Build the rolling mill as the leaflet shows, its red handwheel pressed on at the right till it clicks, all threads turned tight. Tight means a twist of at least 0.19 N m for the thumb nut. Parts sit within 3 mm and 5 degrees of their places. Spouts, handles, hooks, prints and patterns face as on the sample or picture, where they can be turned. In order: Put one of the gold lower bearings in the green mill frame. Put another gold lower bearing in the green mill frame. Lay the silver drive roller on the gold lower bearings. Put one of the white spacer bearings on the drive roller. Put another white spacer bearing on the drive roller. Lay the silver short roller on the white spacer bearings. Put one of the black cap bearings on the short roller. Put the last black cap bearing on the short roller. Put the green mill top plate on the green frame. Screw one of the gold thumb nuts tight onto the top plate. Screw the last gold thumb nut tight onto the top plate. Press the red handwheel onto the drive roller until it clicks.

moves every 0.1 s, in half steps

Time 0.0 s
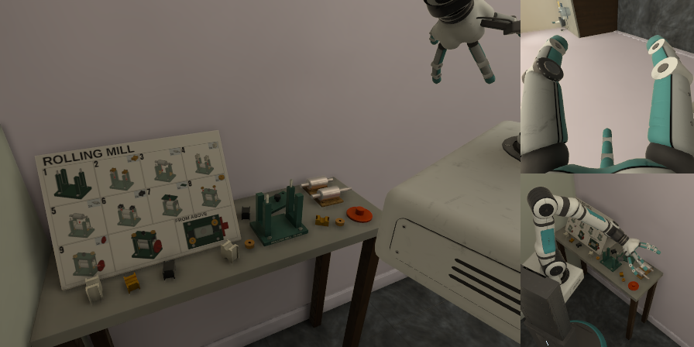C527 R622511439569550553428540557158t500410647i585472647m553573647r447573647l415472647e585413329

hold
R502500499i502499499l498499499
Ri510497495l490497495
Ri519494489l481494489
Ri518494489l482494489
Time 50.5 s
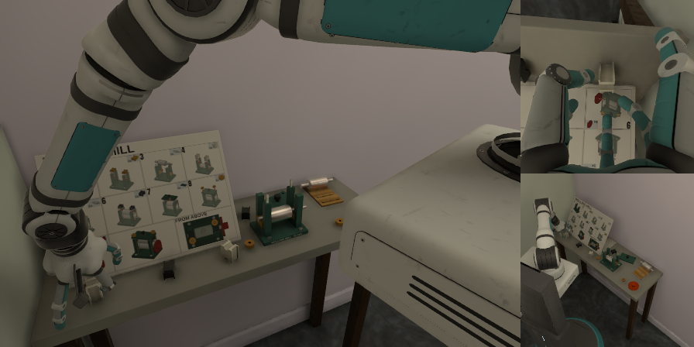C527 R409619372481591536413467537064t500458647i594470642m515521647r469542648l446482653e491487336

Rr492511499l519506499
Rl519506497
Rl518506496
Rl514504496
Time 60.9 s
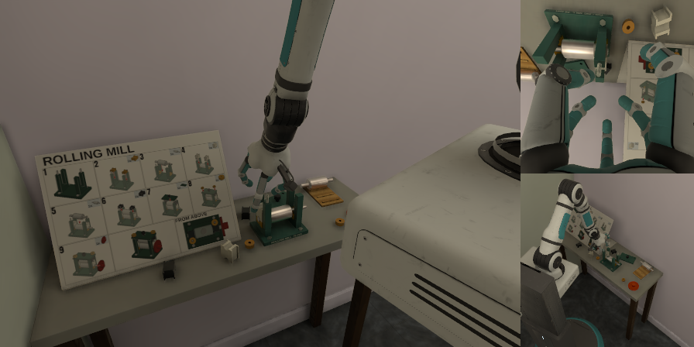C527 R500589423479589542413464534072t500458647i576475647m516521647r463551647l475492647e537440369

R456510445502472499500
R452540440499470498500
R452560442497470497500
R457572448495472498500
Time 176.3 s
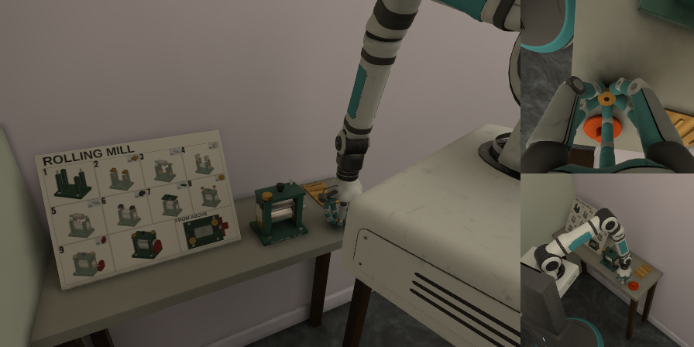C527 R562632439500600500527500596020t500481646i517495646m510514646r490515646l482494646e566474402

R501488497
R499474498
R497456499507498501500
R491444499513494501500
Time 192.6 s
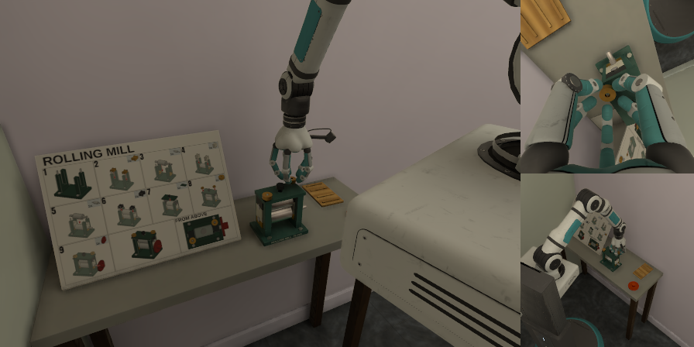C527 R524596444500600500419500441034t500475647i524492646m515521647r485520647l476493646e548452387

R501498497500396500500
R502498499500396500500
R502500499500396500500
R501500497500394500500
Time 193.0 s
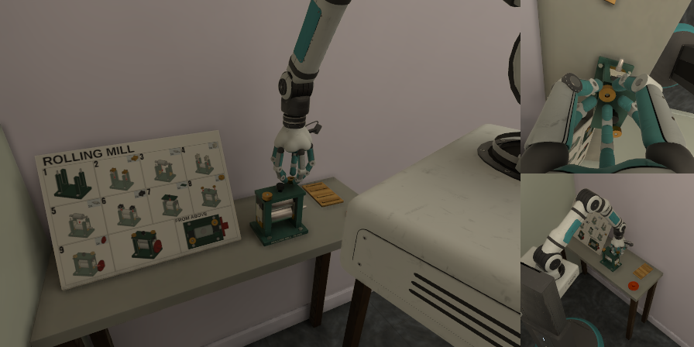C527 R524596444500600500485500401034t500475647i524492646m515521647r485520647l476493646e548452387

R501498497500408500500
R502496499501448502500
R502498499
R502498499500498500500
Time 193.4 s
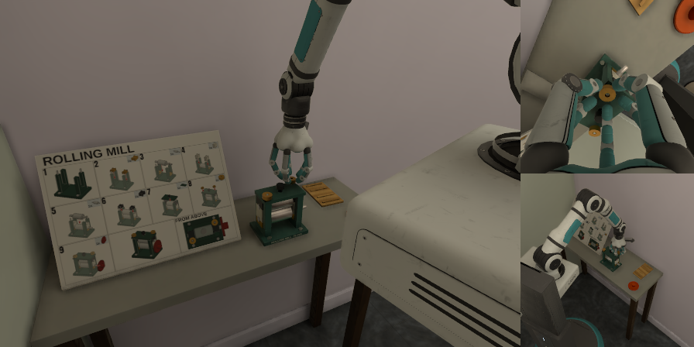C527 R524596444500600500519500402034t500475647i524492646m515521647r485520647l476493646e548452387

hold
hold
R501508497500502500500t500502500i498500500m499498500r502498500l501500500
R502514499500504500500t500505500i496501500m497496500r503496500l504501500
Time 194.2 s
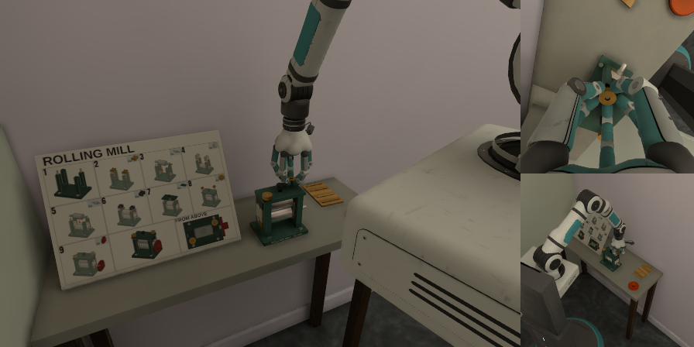C527 R524598444500600500491500400023t500481647i520493647m512516647r489516648l481494646e547454388

R502500499503602501500t500500499i500501500m499499499l504501500
R502500499500604500500l502501500
R502500499498604501500t500508496i492503496m494492495r506491495l507502496
R502498499500606500500t500514494i483505491m489485491r511484491l515504491
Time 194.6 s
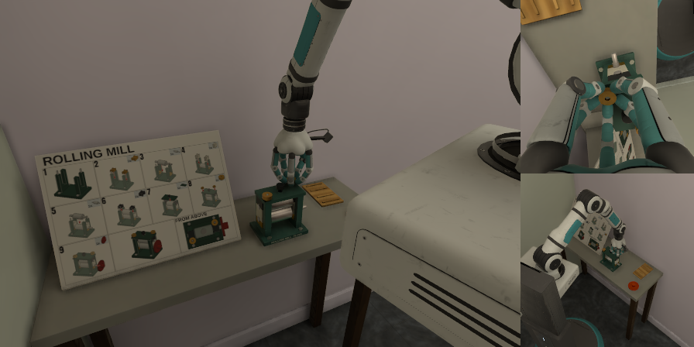C527 R524598444500600500430500429023t500481647i519494647m512515647r489516646l482495647e548453388

R501498497500606500500t500519490i477507486m484480485r515479486l521506486
R501498497500604500500l520506487
R502498499500604500500t500518490m485482486
R501498497500604500500i479506487
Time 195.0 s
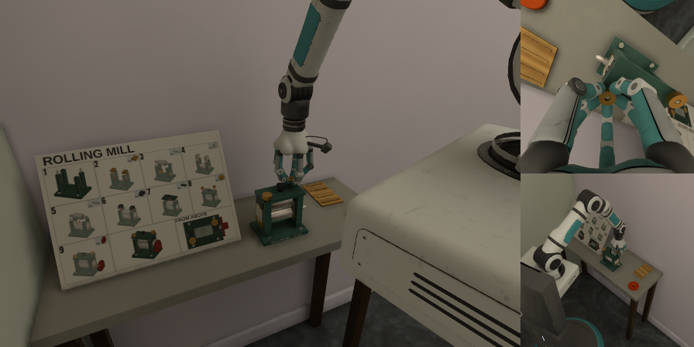C527 R524598444500600500400500510020t500482647i518495646m511514646r489514647l483495646e547454388

R501498497500604500500
R501498497501606502500
R501498497501606502500
R501498497500604500500
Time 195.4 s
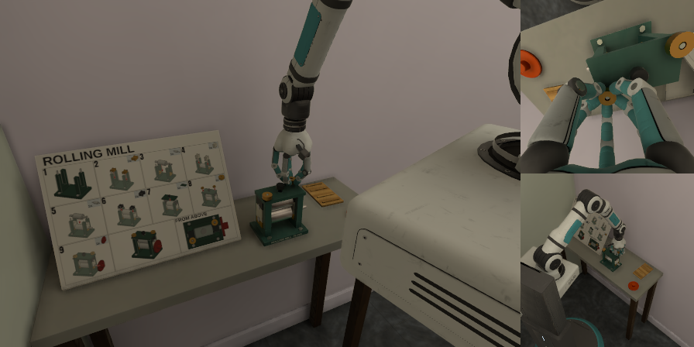C527 R524598444500600500437500578020t500482647i518495646m511514646r489514647l483495646e548453388

R501498497500604500500
R501498497500604500500
R499498498500604500500
R500498500500604500500i478505487r515482486
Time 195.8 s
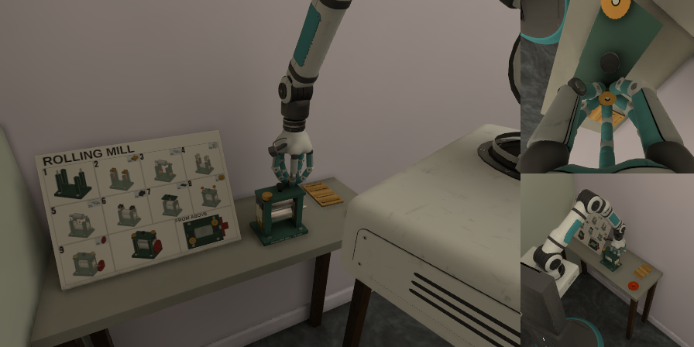C527 R524598444500600500511500599020t500482647i518495646m511514646r489514647l483495646e547454388

R500498500501606502500
R500498500501606502500
R500498500500604500500
R500498500500604500500
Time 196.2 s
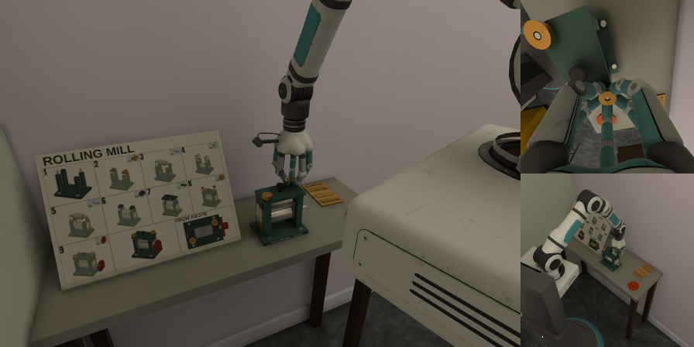C527 R524598444500600500578500562020t500482647i518494646m511514646r489515647l483495646e547454388

R500498500500604500500
R502498499501604502500
R502498499503606501500
R502498499500606500500
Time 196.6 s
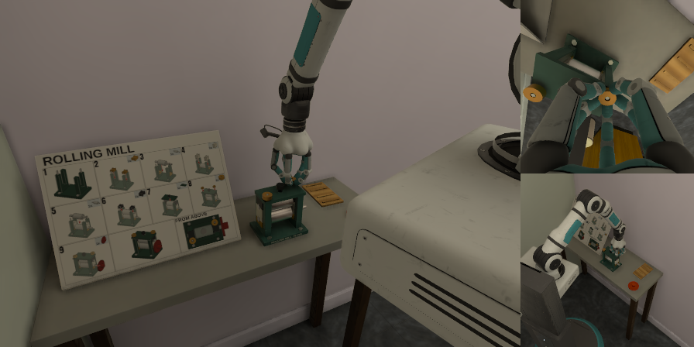C527 R524598444500600500599500488020t500482647i518494646m511514646r489515647l483495645e548454388

R500498500500604500500
R502498499500604500500
R502498499500604500500i478504487m484482486r516482486l520505488
R502498499500578500500
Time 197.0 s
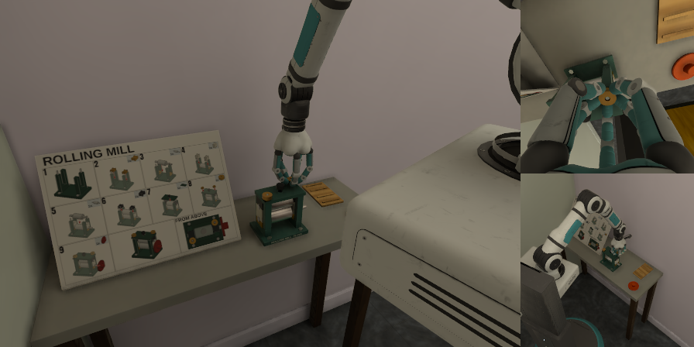C527 R524598444500600500563500423020t500482647i518494646m511514646r490515647l483495646e547454388

R502498499500536500500
Rt500515492i481504489m486485489r513484489l517504490
Rt500513494i484502491m487488491r511487491l514503492
Rt500512494i485502492m488488492r511487492l513503493
Rt500506497i492501496m494494496r505494496l507502496
R502498499t500500499i499500500m500499500r500499500l501500500
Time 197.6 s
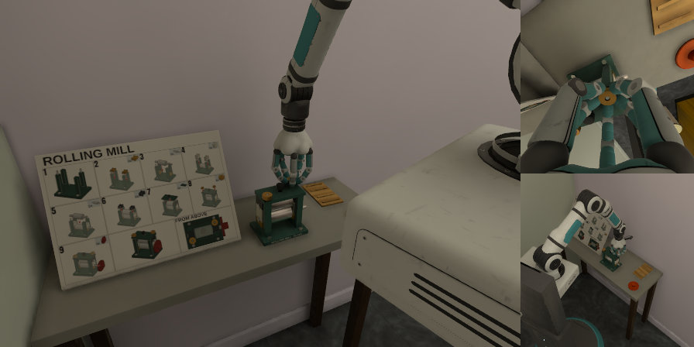C527 R524598444500600500557500418022t500481647i518494646m511515647r490516647l482494646e547454388

R502494499500498500500i501500500m501500500r500500499l500500499
R502488499500496500500t500499500l500500499
R502486499503470501500i500500499m500500499r500501499l500500499
R502488499501428502500t500499500i501499500m500501499l499500500
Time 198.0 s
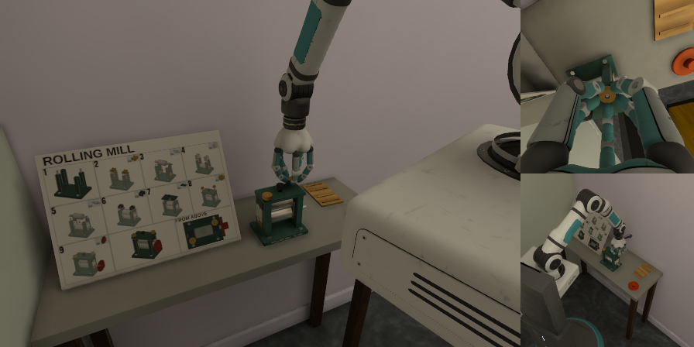C527 R524596444500600500570500429025t500480647i519494646m512516647r489517647l481494646e548453387

R502494499500404500500t500495500i505498500m503505499r497504500l495498500
R502498499500398500500
R501498497500398500500i503499500m502504500r497503500l496499501
R502498499500398500500
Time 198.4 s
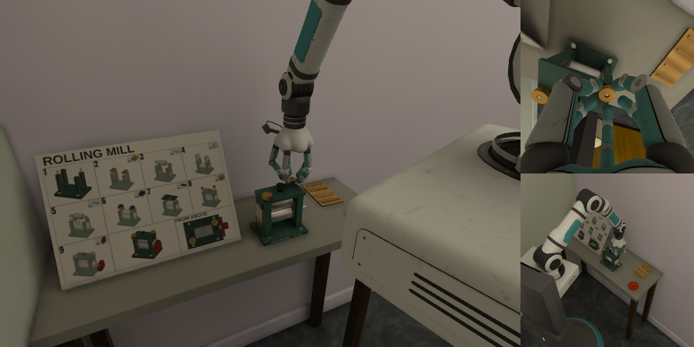C527 R524596444500600500599500488034t500475647i524492647m515520646r486520647l477492646e548452387

R502498499500396500500l499500501
R502498499500396500500
R501498497500396500500
R501498497500398500500
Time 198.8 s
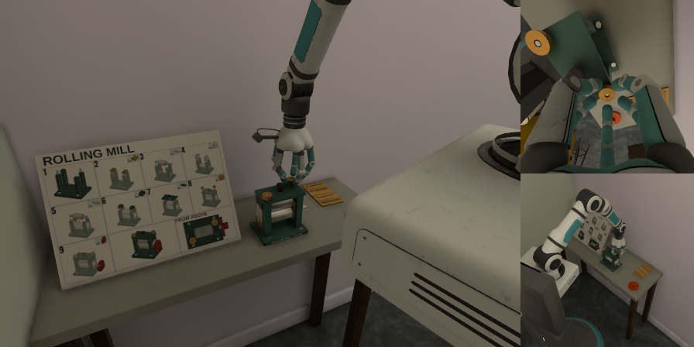C527 R524596444500600500573500569034t500475647i524492647m515521646r485520647l476492647e548452387

R502498499500398500500
R502498499500396500500
R502498499500396500500
R502498499500398500500
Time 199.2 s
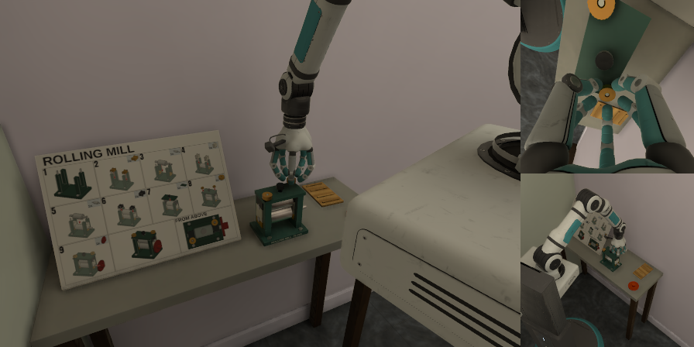C527 R524596444500600500503500600034t500475647i524492647m515521646r485520647l476492647e548452387

R502498499500398500500
R501498497500396500500
R501500497500396500500
R500498500500398500500
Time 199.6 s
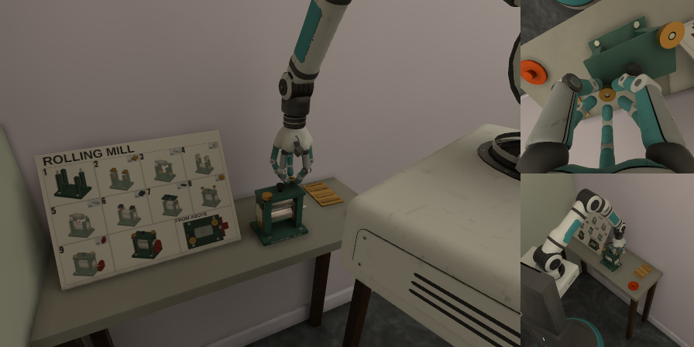C527 R524596444500600500439500579034t500475647i524492647m515521646r485520647l476492647e548452387

R500498500500398500500
R502498499500396500500
R503498497500396500500
R501498497500398500500
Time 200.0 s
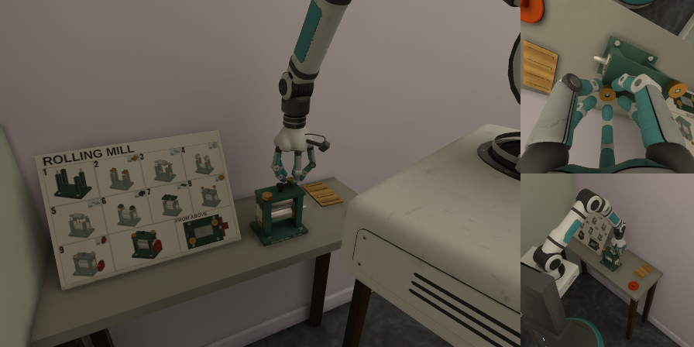C527 R524596444500600500400500504034t500475647i524492647m515521646r485520647l476492647e548452387

R502498499500398500500
R502498499500396500500
R502498499500396500500
R501498497502398499500
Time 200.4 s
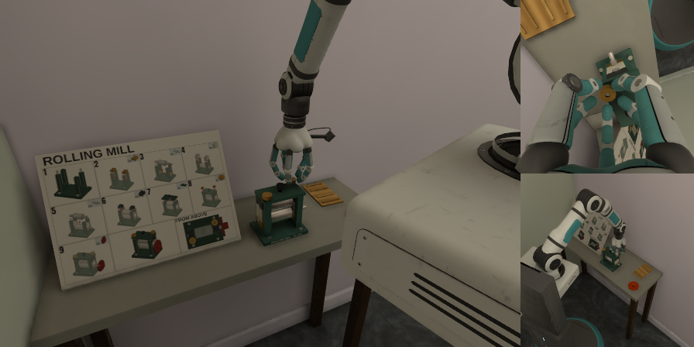C527 R524596444500600500426500433034t500475647i524492647m515521646r485520647l476492647e548452387

R501500497500398500500
R502498499500396500500
R502498499500396500500
R502498499500398500500
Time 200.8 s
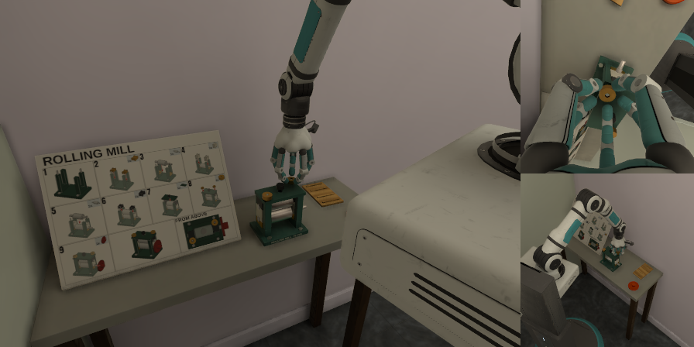C527 R524596444500600500495500400034t500475647i524492647m515521646r485520647l476492647e548452387

R502498499500424500500
R502498499501466502500
hold
R501498497500500500500
